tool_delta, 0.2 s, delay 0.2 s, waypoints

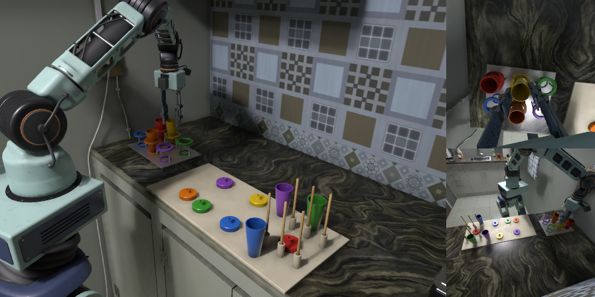R -183 443 1221, 0 100 0, 89 0 -45, 43. Base. Camera 560, 1 42 91, 100 -2 0

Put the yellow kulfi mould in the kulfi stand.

R500500521500500500496 B500500500
